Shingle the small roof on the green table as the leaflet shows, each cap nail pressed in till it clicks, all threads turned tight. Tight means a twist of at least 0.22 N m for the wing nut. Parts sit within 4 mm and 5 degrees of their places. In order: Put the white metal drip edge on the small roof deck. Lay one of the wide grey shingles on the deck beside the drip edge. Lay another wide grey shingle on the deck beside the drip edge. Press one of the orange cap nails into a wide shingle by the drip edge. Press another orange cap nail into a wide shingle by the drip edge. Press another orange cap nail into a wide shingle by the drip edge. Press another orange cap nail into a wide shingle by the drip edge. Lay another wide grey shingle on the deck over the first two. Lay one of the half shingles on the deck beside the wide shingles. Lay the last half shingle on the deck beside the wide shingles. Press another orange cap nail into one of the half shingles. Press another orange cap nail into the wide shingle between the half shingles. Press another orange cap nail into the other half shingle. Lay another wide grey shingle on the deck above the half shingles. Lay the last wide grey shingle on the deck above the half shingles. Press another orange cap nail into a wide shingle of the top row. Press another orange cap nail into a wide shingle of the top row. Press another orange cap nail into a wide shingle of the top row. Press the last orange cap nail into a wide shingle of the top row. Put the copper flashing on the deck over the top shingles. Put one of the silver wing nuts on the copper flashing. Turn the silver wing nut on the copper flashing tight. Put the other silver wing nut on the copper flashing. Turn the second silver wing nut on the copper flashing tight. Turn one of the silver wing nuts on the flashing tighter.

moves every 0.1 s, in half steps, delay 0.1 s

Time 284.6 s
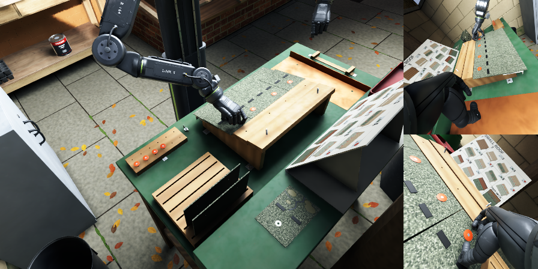C550 R513677411512598485584482448022t514515590i514563591m505537561r492534554l482533548e418611430 L599653502500600500533500595007t515475591i515446592m505463562r492467555l482468550e596574586

R490436510t500501500m500500501l500500501
R492444508r500499501l500500501
R494458509l500500501
R495476505l500500501
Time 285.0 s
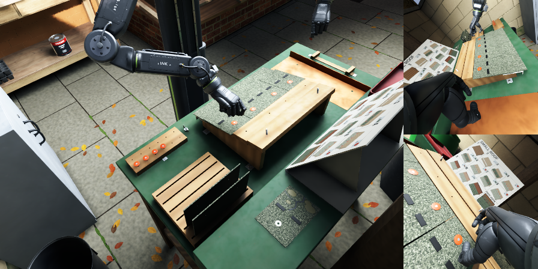C550 R512667412512598485584482448021t514516590i514563591m505537562r492534556l482533549e415607428 L599653502500600500533500595007t515475591i515446592m505463562r492467555l482468550e596574586

hold
hold
hold
Ri500500501
Rt500498503i500503505m500500503
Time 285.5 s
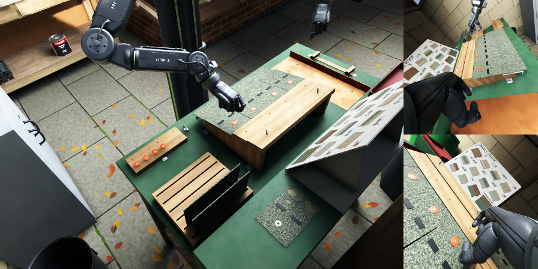C550 R512666412512598486584482448022t514516591i514564593m505537563r492533556l482533550e414606428 L599653501500600500533500595007t515475591i515446592m505463562r492467555l482468550e596574586

Rt500492510i501511512m499504519
Rt502482513i502520512m499524537
Rt500478510i503522507m500544538
Rt500481504i505512503m501545524
Rt498490500m501533507
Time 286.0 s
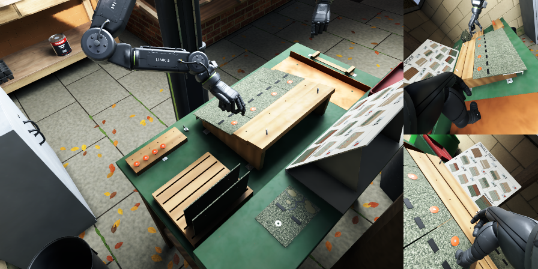C550 R512666412512598486584482448067t515496604i516586605m504566603r492533556l482533550e414606428 L599653502500600500533500595007t515475591i515446592m505463562r492467555l482468550e596574586

Ri503501500m501516500
hold
R498498502t499502501i501499500m500497500
R498486500t500507501i501492501m500490500
